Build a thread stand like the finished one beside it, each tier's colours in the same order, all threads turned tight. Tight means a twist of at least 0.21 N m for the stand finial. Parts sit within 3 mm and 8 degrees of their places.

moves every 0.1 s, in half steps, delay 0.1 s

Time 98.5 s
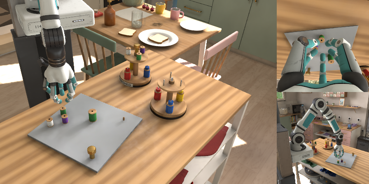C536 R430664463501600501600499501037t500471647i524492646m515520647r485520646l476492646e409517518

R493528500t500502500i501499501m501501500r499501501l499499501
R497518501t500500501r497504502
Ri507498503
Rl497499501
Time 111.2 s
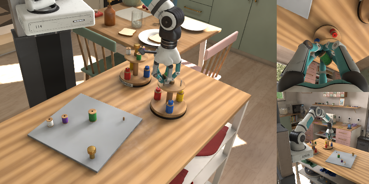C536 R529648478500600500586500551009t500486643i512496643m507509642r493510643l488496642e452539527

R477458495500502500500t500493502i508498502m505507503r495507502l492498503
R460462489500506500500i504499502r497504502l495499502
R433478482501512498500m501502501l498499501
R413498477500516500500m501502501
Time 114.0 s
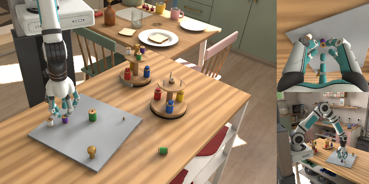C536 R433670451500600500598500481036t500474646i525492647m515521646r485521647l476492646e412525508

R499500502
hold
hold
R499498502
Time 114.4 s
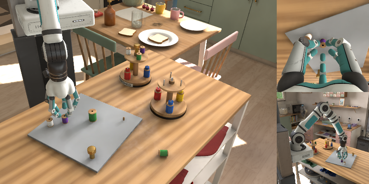C536 R433670451500600500598500481036t500474646i525492647m515521646r485521647l476492646e412525508

hold
hold
R497510501
R497522501
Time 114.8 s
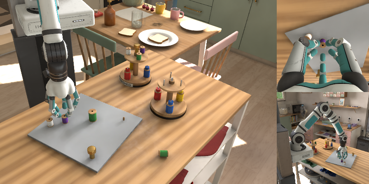C536 R433670451500600500598500481036t500474646i525492647m515521646r485521647l476492646e412525508

R499528502
R499530502
R499526502
R497516501
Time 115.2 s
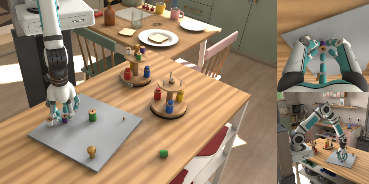C536 R433676452500600500598500481036t500474646i525492647m515521646r485521647l476492646e413529505

R498508499
hold
R499498502
hold
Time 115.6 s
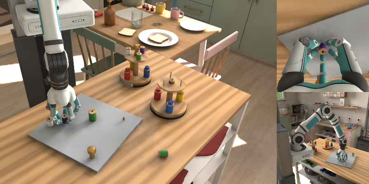C536 R433679451500600500598500481036t500474646i525492647m515521646r485521647l476492646e414531504

Rt500501500i498501500m499499500r501498500l501501500
Rt500504500i495502500m497496500r503496500l504502500
Rr503496500
Rt500504501i495501500m497496500r504496500l505501500
Rt500504501i494501500m497496500r504495500l505501500
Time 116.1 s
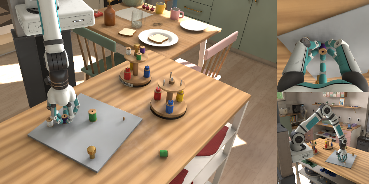C536 R433679452500600500598500481028t500477646i521494647m513518647r487517647l479493647e414530504

Rt500505500i495501500m497496500r503495500l505501500
Rt500506500i494502500m497496500r503495500l505502500
Ri499501499m497496500r501499499l501500500
Rt500503498i494502497m497496498r504495497l505502497
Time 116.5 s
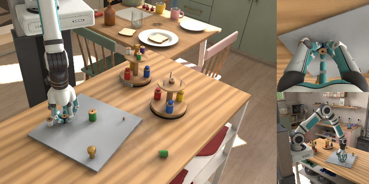C536 R433679452500600500598500481020t500481648i517494648m511515647r490514648l482494648e414530504

Rt500507495i489504493m494492494r507490493l511503494
Rt500511493i483505490m491487490r511485490l516505491
Rl516505491
R497496501
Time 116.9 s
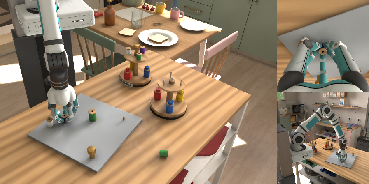C536 R433679452500600500598500481018t500482646i516494647m509514646r490513647l483495647e414530504

R499480502i484506491
R503460502
R516438505
R530426509501498498500
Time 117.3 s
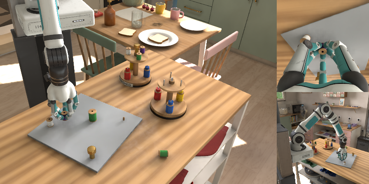C536 R434673452500600500598500481018t500482646i516494647m509513646r490513647l483495647e413528506

R553426514501496498500
R571434518500494500500
R586444521500494500500
R592454522500494500500
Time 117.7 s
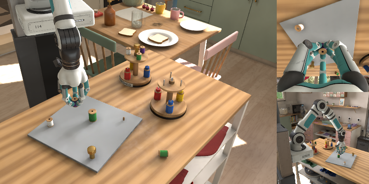C536 R447658455500600499599500484018t500482646i516494647m509513646r490513647l483495647e415520515

R597464522500492500500
R596470524501492498500
R597474525501494498500
R598474523501494498500
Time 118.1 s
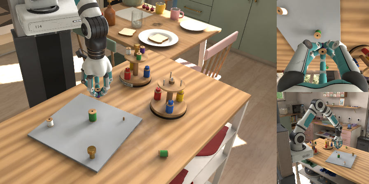C536 R468651460500600500599500489018t500482646i516494647m509513646r490513647l483495647e423519521

R598474523501494498500
R597474522501494498500i485507491m493488492r509486491l516503491
R596474524500492500500
R598474523500492500500
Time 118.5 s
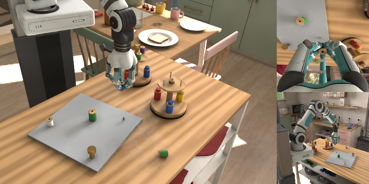C536 R490645465500600500600500494018t500482646i516494647m510513646r490513647l483494647e431522524

R598474523501494498500
R598474523499494497500
R596474524499494497500
R596474524501494498500
